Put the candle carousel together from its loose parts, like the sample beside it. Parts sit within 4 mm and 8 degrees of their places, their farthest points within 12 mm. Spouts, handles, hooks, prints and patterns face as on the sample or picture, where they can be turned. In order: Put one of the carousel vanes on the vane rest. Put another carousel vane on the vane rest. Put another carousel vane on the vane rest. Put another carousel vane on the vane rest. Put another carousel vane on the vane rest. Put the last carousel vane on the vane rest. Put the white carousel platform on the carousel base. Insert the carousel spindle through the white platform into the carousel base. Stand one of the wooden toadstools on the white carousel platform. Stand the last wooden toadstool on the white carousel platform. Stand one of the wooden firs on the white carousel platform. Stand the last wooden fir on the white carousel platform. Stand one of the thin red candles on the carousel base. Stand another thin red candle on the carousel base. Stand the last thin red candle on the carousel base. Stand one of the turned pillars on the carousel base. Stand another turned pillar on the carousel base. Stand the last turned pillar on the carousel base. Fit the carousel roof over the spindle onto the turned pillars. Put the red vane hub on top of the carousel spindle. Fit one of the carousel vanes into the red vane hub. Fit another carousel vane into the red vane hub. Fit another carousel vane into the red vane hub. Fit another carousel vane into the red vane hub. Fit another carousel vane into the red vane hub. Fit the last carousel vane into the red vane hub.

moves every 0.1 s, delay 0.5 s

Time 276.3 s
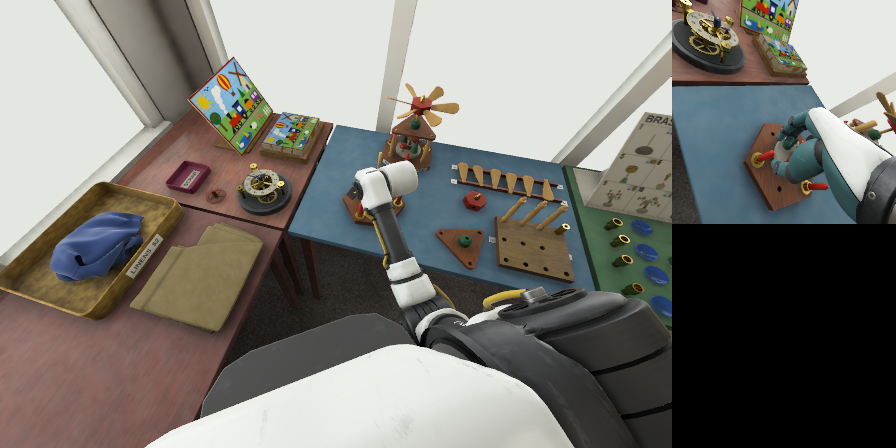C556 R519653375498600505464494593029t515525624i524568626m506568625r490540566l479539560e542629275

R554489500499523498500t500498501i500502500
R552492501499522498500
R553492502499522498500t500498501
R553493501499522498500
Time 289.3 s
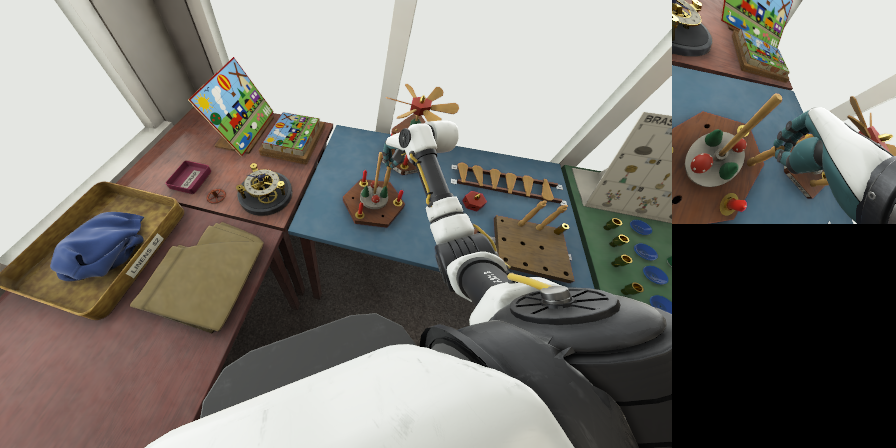C556 R544646405499599512449489585000t515541624i524556626m505554624r490543556l478542551e559612301

Rt500489500i500511499m501514500r500499503l500499503
Ri499505499m501507500r500498507l500499504
Ri499500500m501501501
Rm500498501r500500504l501498504
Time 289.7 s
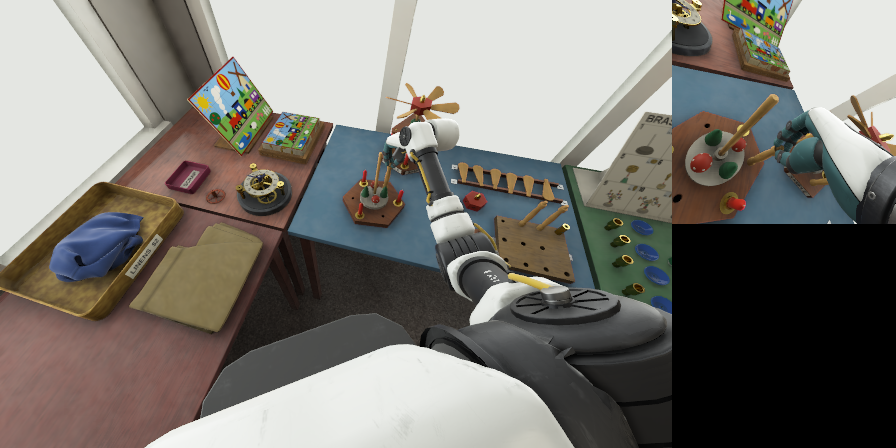C556 R544646404499599510449491586003t514539624i524558626m505556624r490543556l478542551e559612301

R499496498i500499500r500500502
R499490498i500499500r500500502l501499503
R500485499
R500483499r500500501
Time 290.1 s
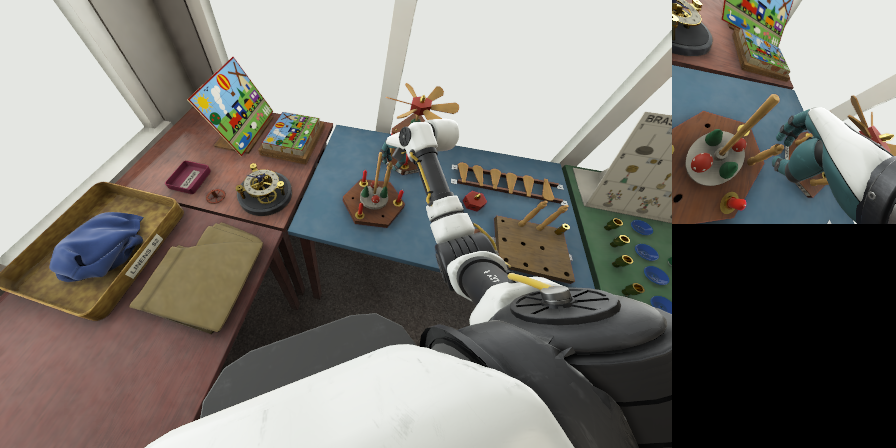C556 R544646404499599510449491586026t514528624i524568625m506569624r490541560l478541554e559612301

R499485499l500500501
R499490499
hold
hold
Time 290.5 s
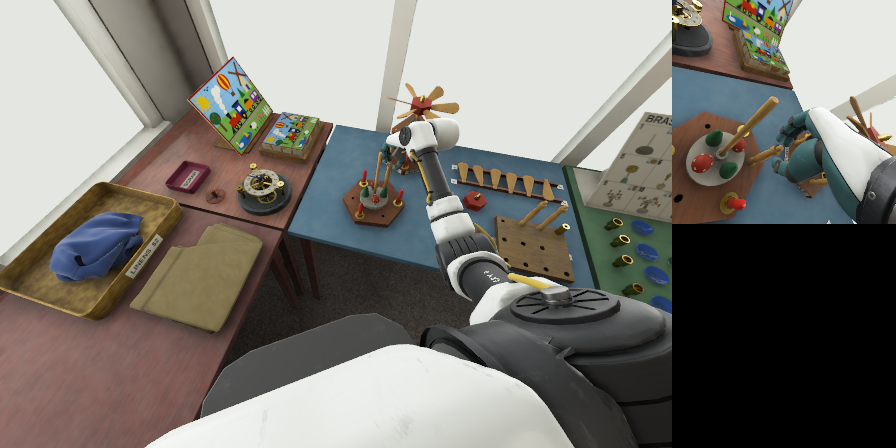C556 R544644404499599510449491586025t514527624i524567625m506567625r490541565l479539559e560611301

R499499498
hold
hold
hold
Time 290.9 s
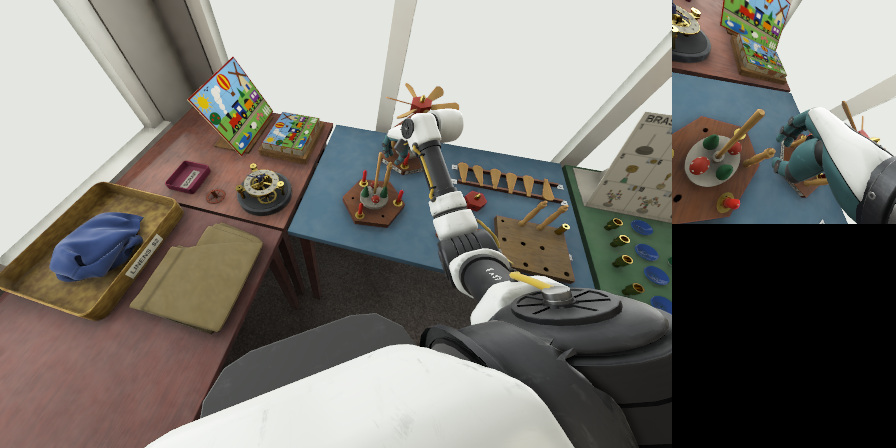C556 R544639404499599510449491586024t514527624i524566625m506567625r490541566l479539560e560611302

hold
R514491496499508500500
R529485492498516500500
R541486488498522500500
R547490486497525500500
R550492486497527499500
R550494485497527499500
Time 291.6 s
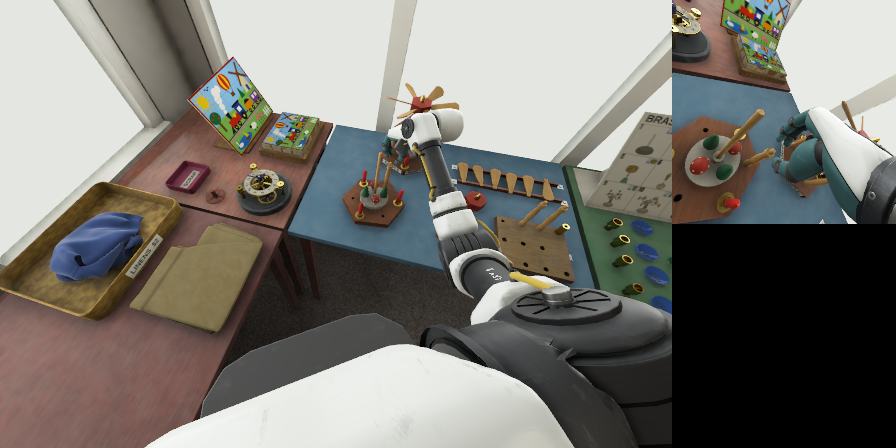C556 R544639404499599510450491586024t514527624i524566625m506567625r490541566l478539560e560611301

R549497484498527499500
R549497484498527499500
R550497484499528499500
R549498483499527498500
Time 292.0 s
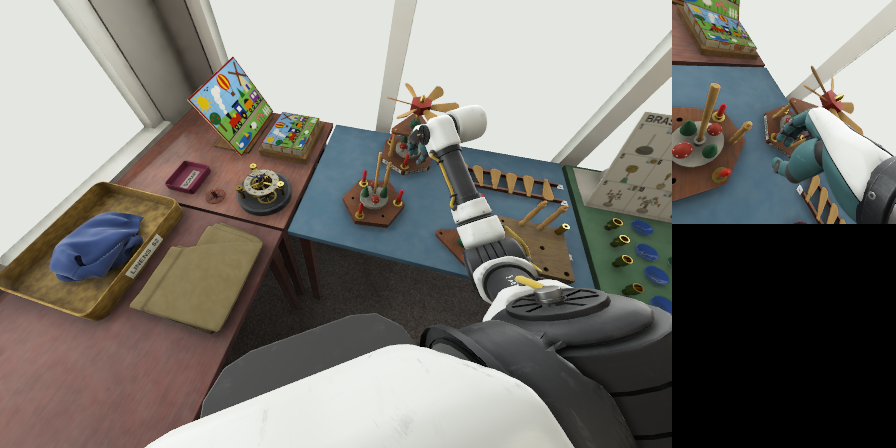C556 R563635399502600506482494598024t514527624i524566625m506567625r490541566l478539560e571610296

R549499482499527498500
R549498482499527499500
R549498482500527499500
R548499481501527498500
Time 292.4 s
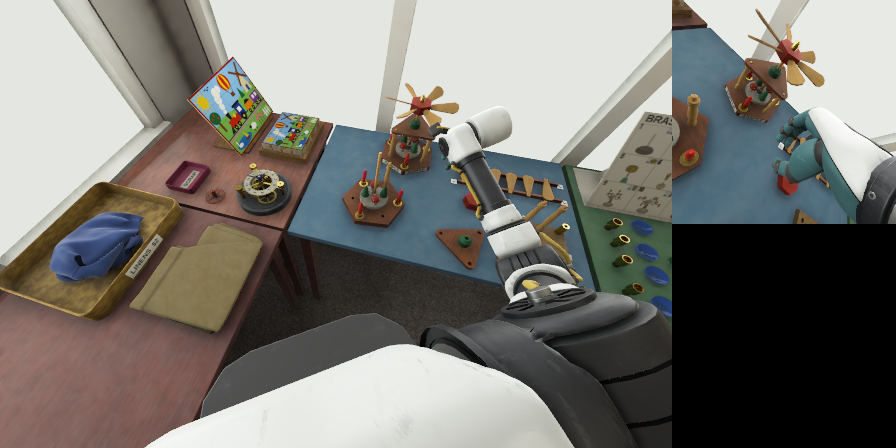C556 R584634393504600502522497598024t514527624i524566625m506567625r490541566l478539560e583606290

R548499480501527498500
R548499479501528498500
R548500479502528498500
R546502478503526499500
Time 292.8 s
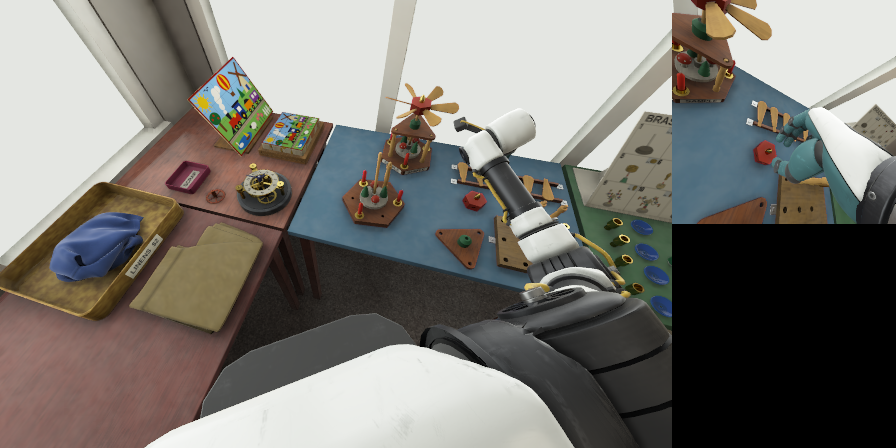C556 R606634385506600499559498581024t514527624i524566625m506567625r490541566l478539560e593600286

R543503478503525499500
R539504479503523498500
R529504483503518498500
R520504487502512499500
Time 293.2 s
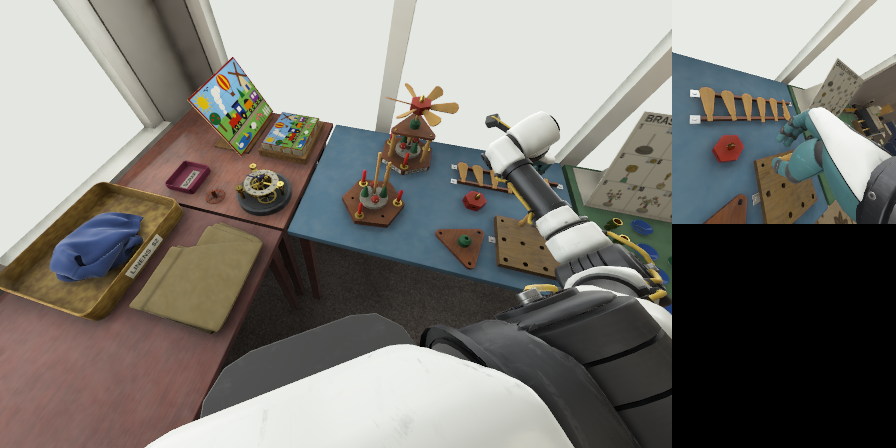C556 R630635375507600498588494546024t514527624i524566625m506567625r490541566l478539560e601593283

R512504491501508500500
R507502494501505500500
R503500497
R500499498500501499500
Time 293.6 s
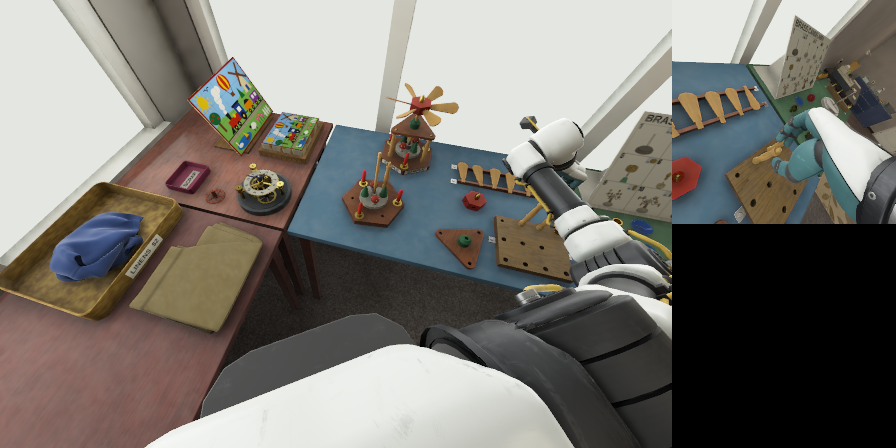C556 R645637368508600500598492517024t514527624i524566625m506567625r490541566l478539560e603590282

hold
hold
hold
R499498499
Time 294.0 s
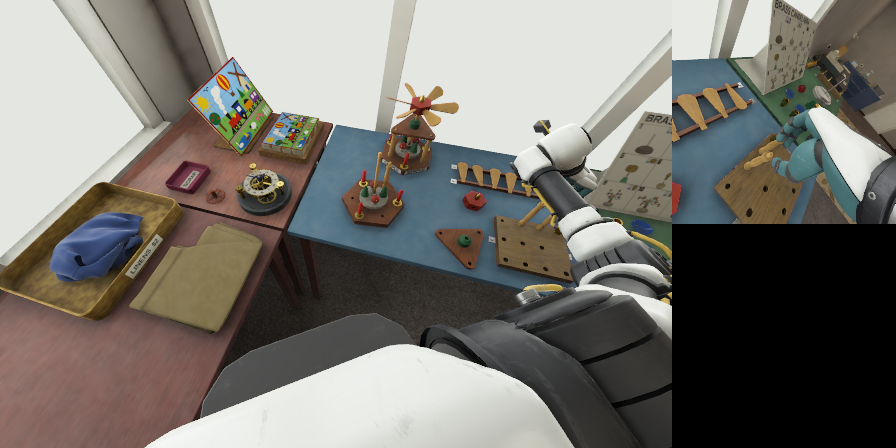C556 R651639365508600501599492506024t514527624i524566625m506567625r490541566l478539560e603590282

R499499499
R498507499
R498515500
R498518500
R498515500
R498508499
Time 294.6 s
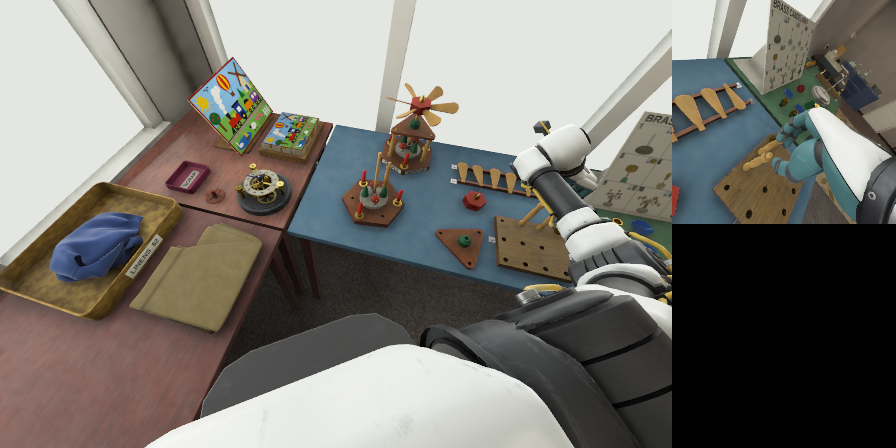C556 R651639365509600501599491506024t514527624i524566625m506567625r490541566l478539560e602590283

hold
hold
Rt501504501i500495500m500495500
hold
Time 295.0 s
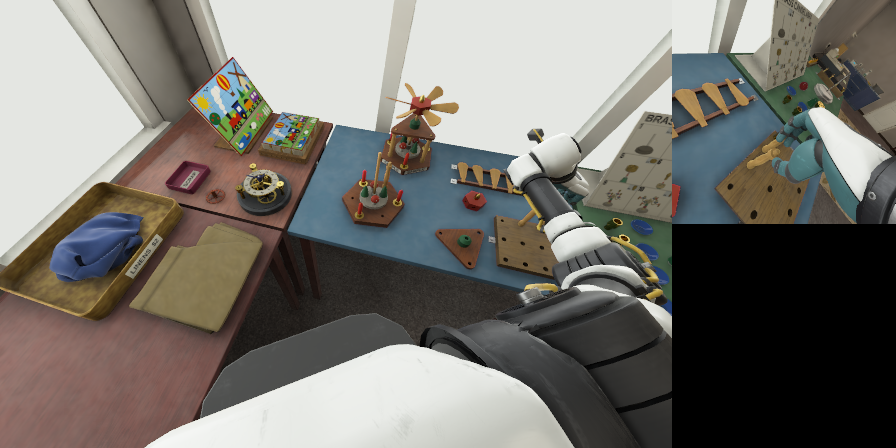C556 R650646365509600500599491506024t514527624i524566625m506567625r490541566l478539560e599594284

R499498499t500504500i500495500m500495500
Rt500506500i500495500m500495500
Ri500495500m500495500
Rt500505500i500495500m500494500
Rt500505500i500495500m500494500
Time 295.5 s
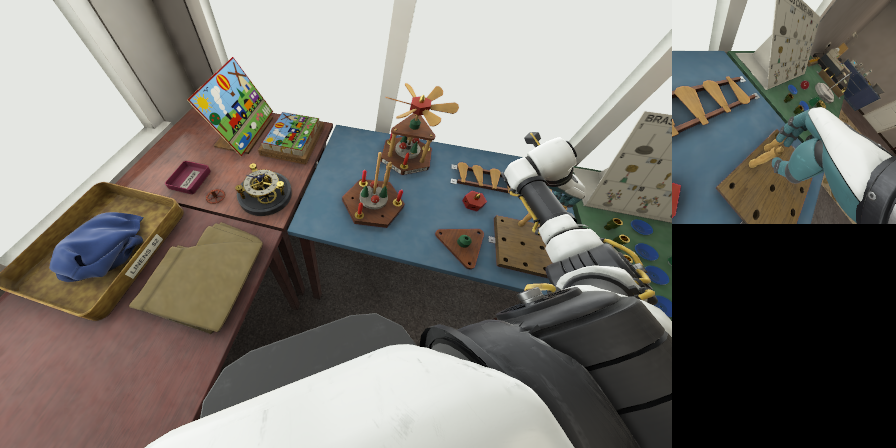C556 R650647365509600501599491506020t515529624i524564625m506564626r490541566l478539560e598596284

Rt500501500i500495500m500499500
Rt500502499i500497500m500498499
Rt500507498i499498499m500496498r500500499l500500499
Rt501509497i499497498m500495498r500500497l501500497
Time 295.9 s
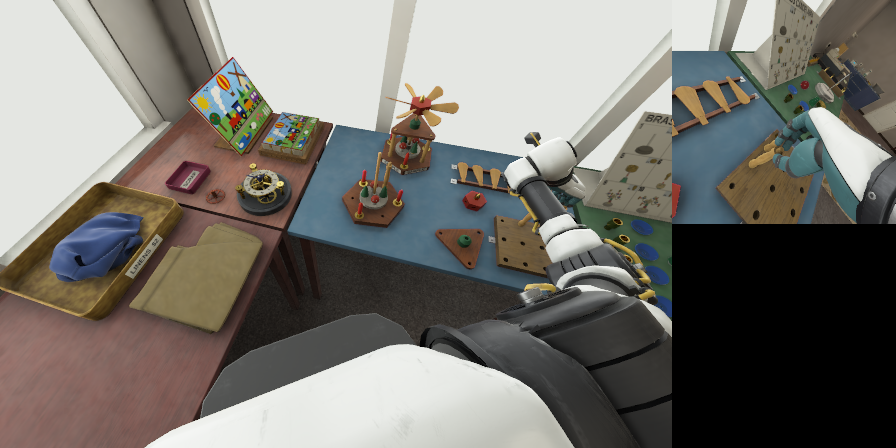C556 R650647365509600501599491506009t515534625i524558626m506559626r490541566l478539560e598596284

hold
R499498499r500500497l501501497
R499492499m499494497r500500497l501500498
R499486499t500506498l500500498
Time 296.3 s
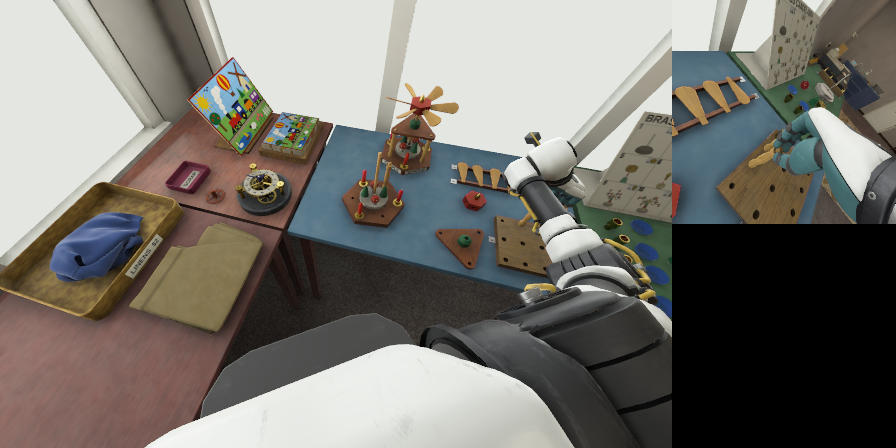C556 R650647365509600501599491506005t515535625i524554626m506556626r490541566l478539560e598596284

R499484499r500500497l500500498
R498485499
R499490499
R499495499m500496498r500501498l500501499
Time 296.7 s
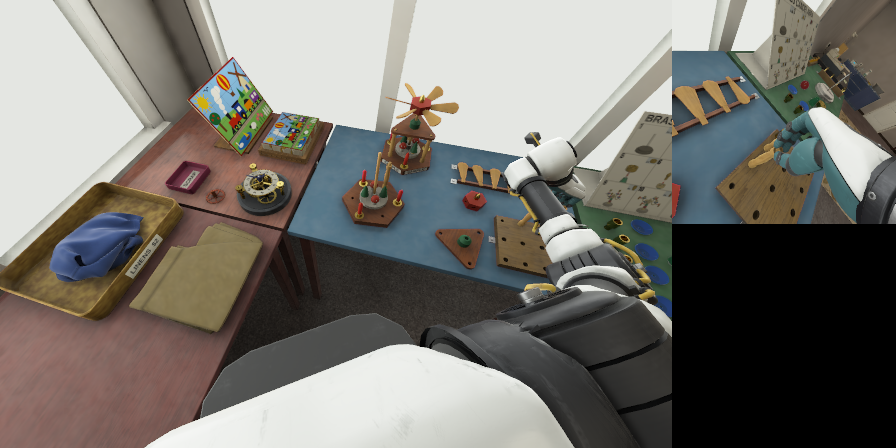C556 R650647365509600500599491506003t515537624i524554625m507556626r490540562l479540556e598595284

hold
hold
R486489501499495500500
R472480502497491500500
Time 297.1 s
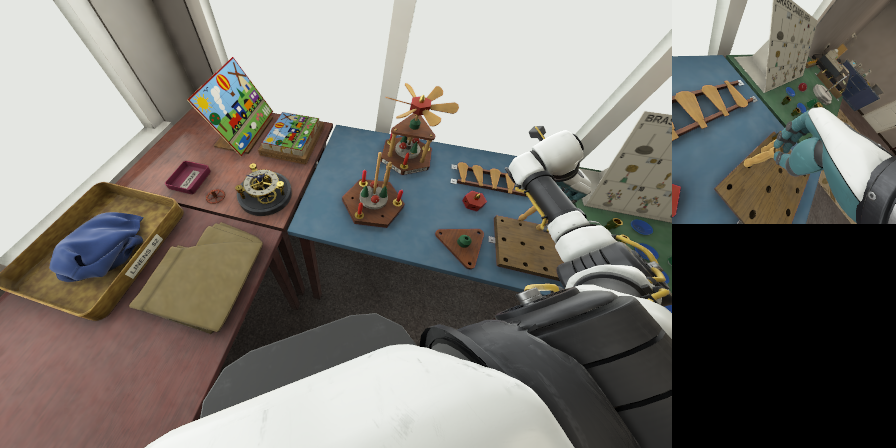C556 R650642365509600501599491506002t515537624i524554625m506555626r490540560l479540554e600593283

R460476503497488501500t500507498m500495498r500501499l500501499
R454477503497486501500t500508498
R450479502497484501500t500509497i499496498m500494497r500501499l500501499
R449481502497483502500r500501499
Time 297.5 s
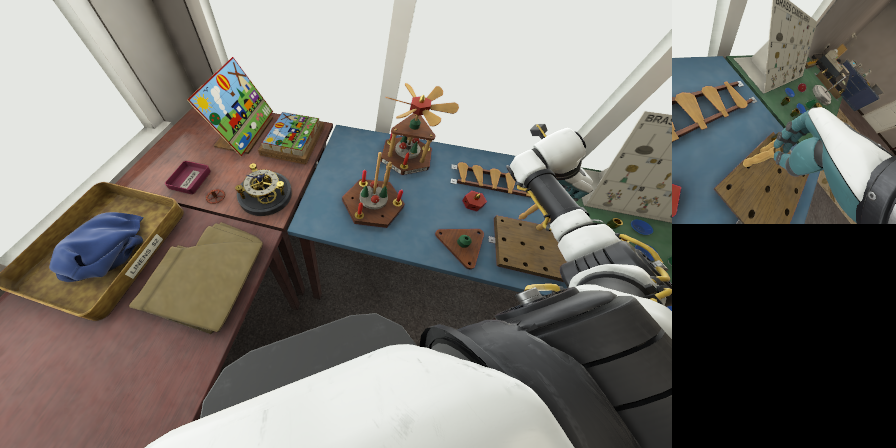C556 R648640365509600500599491509002t515537624i524554625m506555626r490541558l478540553e602591282

R448483502497483503500t500509497l500500499
R448484501498484503500t501509497i499495499
R448486501498484503500t502509497m500498499
R448486502499484503500m500497499
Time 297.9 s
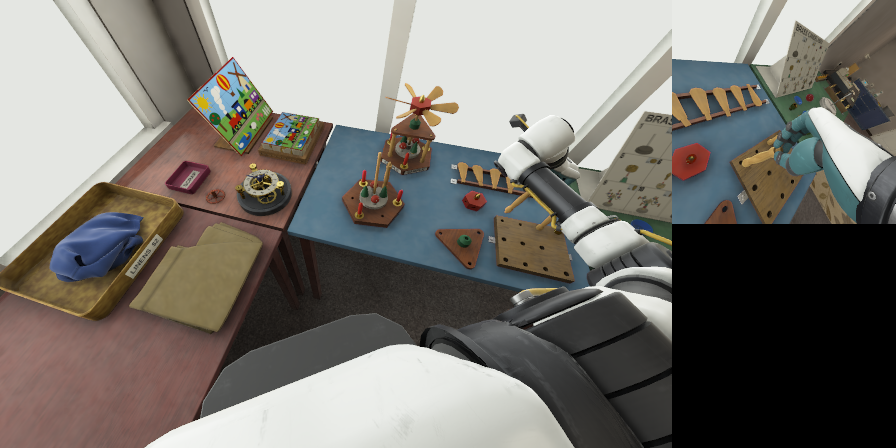C556 R633632367509600498596492526002t515538624i524554625m506555626r490542557l478541552e606587279

R447488503499484503500t501507498i499496499
R448490503499485503500t501506498i499497498m500498499
R448492504500485503500
R447492505500485503500i499497499l501500501
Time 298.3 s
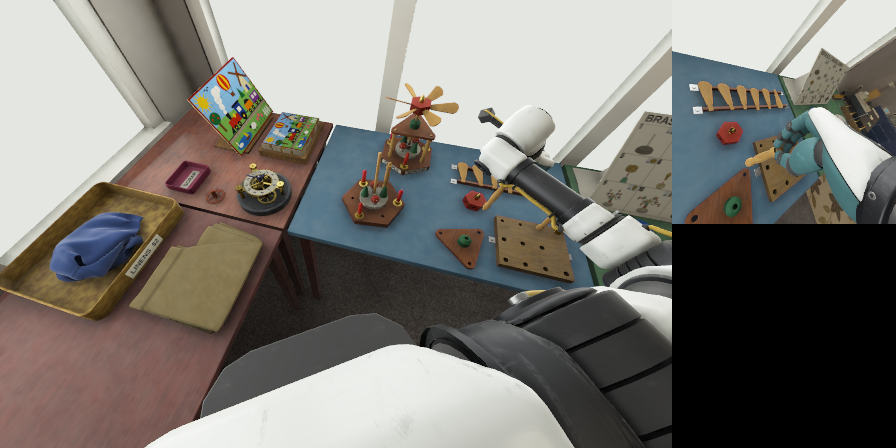C556 R611625367507600496587496548000t515539624i524554625m506553624r490543556l478542551e608583278

R447492505499486503500r500500501
R447493506499486503500
R446494506499486502500
R447495506499486501500
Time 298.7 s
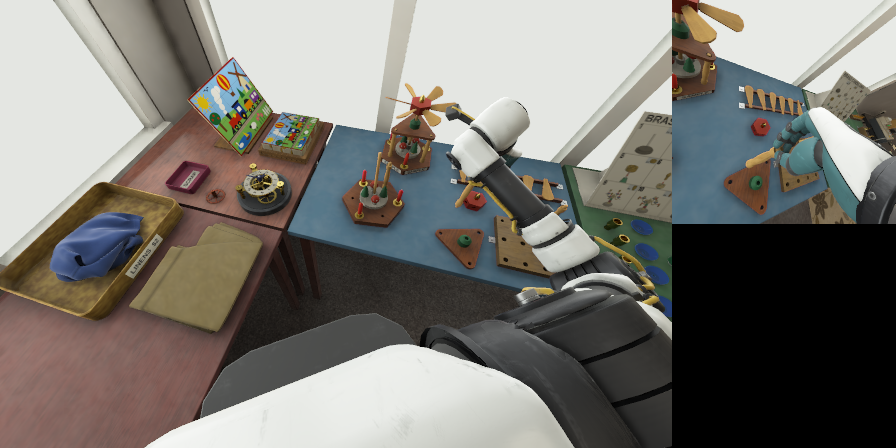C556 R589621369503600496574500567000t515539624i524554625m506553625r490543556l478541551e599597281

R447496507500486501500
R447498508500486501500
R449500509501486500500
R449502510502486500500
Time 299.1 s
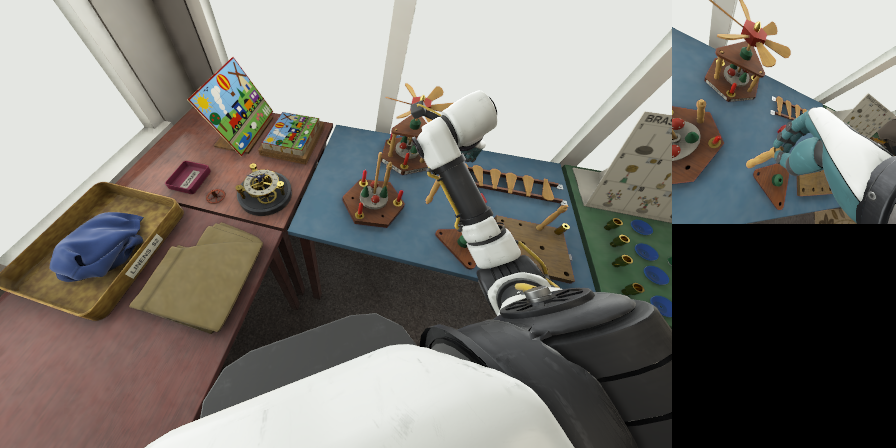C556 R567618371500600496558503581000t515539624i524555626m506553625r490543557l478541552e577612288

R450506512502486500500
R451512515502485499500
R456519518503485499500
R462525520503486499500
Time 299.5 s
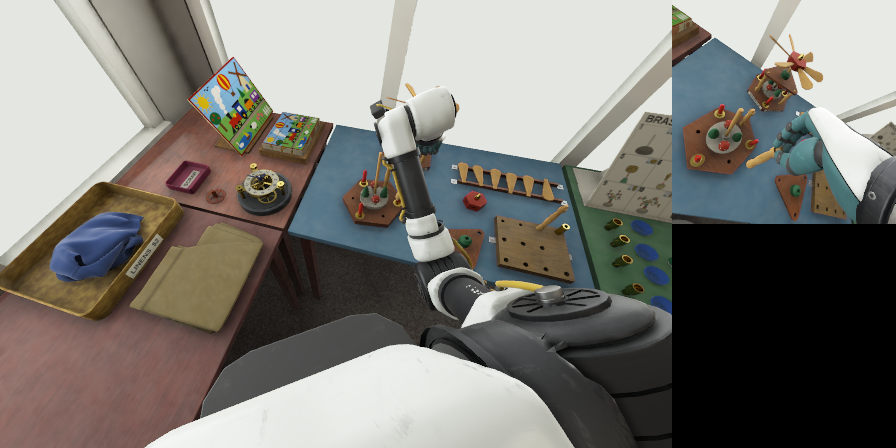C556 R545617375499600495540505592000t515539624i524555626m506553625r490543557l478541552e550619294

R473530520503488500500t501507498i499495498
R484533519503490501500t501508498m500497499r499500499l500500499
R494529514502493501500i498495498
R500521509502496501500t501509497
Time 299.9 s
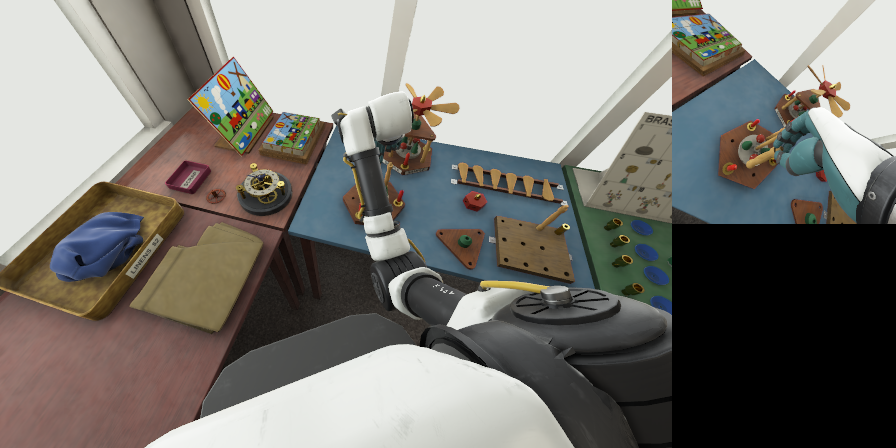C556 R524622382501600498519502598000t515539624i524555626m506553625r490543557l478541552e529619295

R502514505502497500500m499496498
R501508502t501506498i499496499m500498499
R501503500
Rl500500501
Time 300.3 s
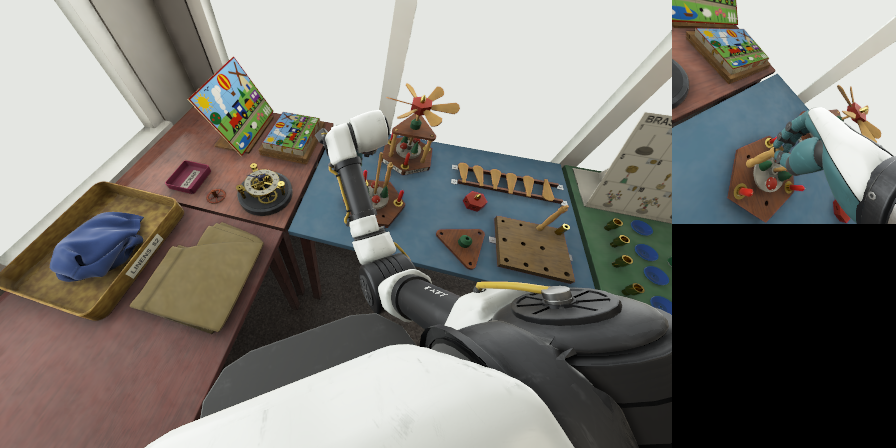C556 R514635391502600501502499600000t515539624i524554625m506553625r490543557l478541552e523619293

R500499499
hold
hold
hold
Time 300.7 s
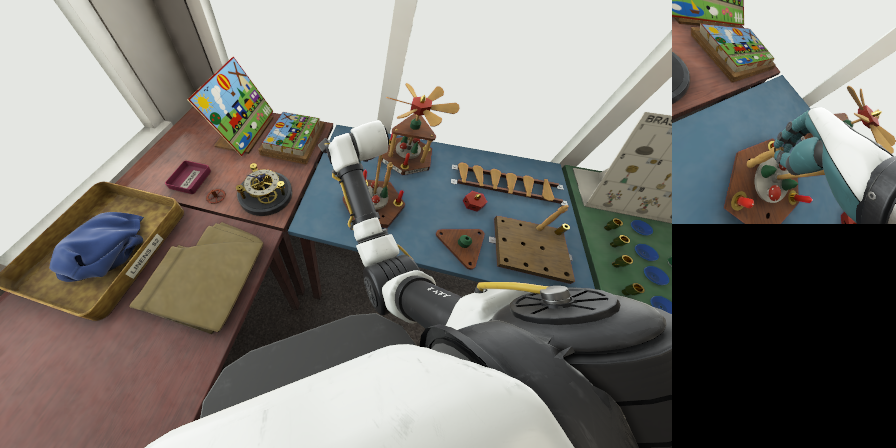C556 R514641393502600503498497600000t515539624i524555626m506553625r490543556l478541551e525619293

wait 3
R499497498502500500500
R499497498505500500500
R498497498506500500500
R498497498505500499500
hold
hold
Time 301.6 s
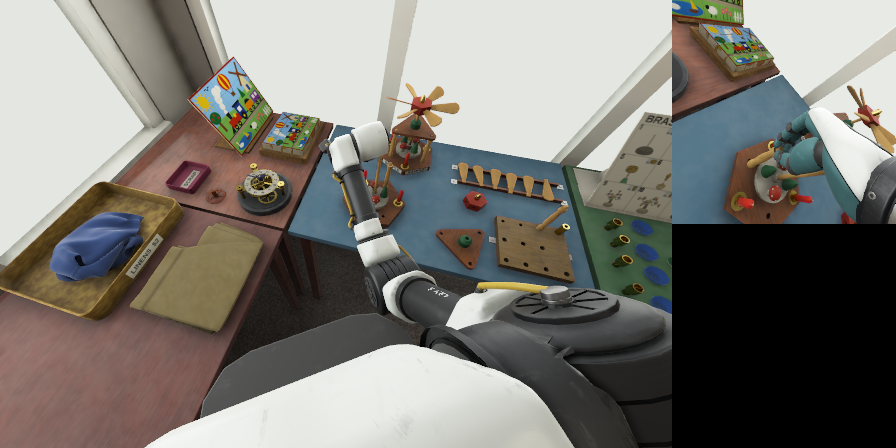C556 R515641393502600503499497600000t515539624i524555626m506553625r489543557l478542552e526619293

hold
hold
hold
hold
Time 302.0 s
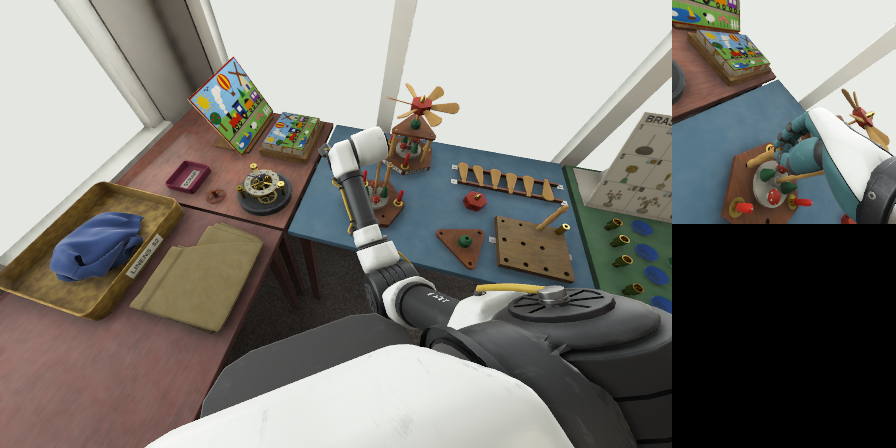C556 R514641393503599511499490599000t515539624i524555626m506553625r489543557l478542552e525621290

hold
R499501498
R499504498
R499506499
R500505499501500500500
R500505499
R499504499
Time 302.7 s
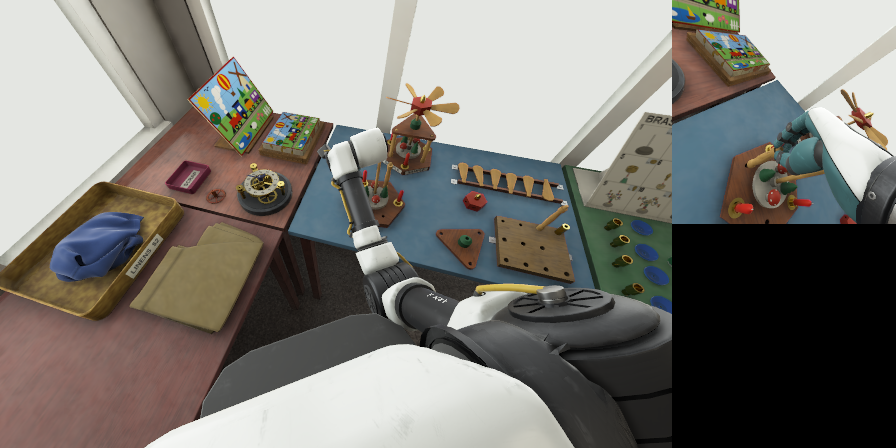C556 R514641393503599511499489599000t515539624i524555626m506553625r489543557l478542552e525621290

hold
hold
hold
R500504498
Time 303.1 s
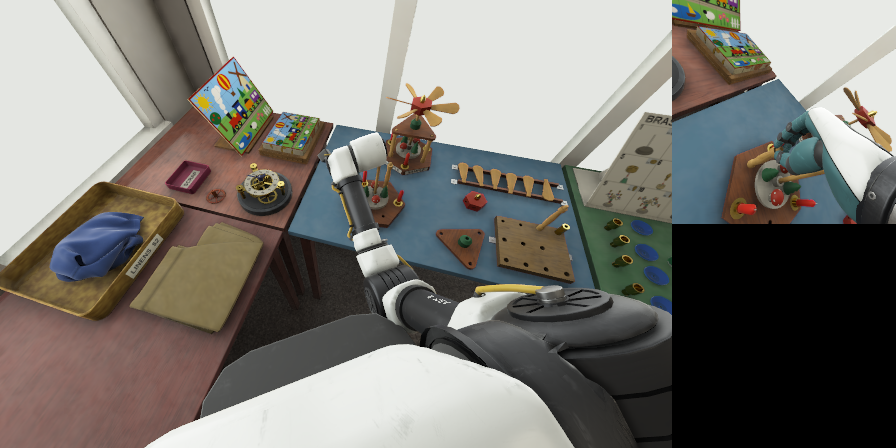C556 R514644393503599511499489599000t515539624i524555626m506553625r489543557l478542552e525622288

R500509497
R499511496
R499512495t500508498i499495498l501500500
R499513496i499494498
Rt501510497i499495498m499496499l501500499
